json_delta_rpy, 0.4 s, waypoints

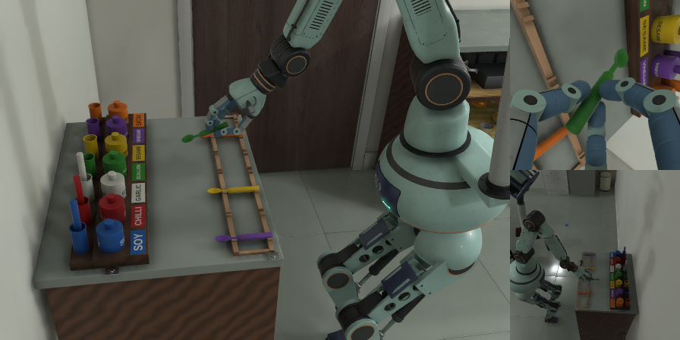R 463 -102 90, 68 -4 -73, 53 -66 53, 11, tips 0 -13 147, 12 6 146, -10 8 146. Base. Camera 613 1049 776, -18 -80 -57, -98 19 4

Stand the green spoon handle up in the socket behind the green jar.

{"arm": {"position": {"x": 89.0, "y": 9.8, "z": 45.7}, "rotation": {"roll": -23.0, "pitch": 8.6, "yaw": 20.9}, "grip": 0.00, "thumb": {"thumb_x": 0.0, "thumb_y": 9.0, "thumb_z": -4.3}, "index": {"index_x": -7.1, "index_y": -3.1, "index_z": -3.1}, "middle": {"middle_x": 8.9, "middle_y": -9.1, "middle_z": -6.0}}}
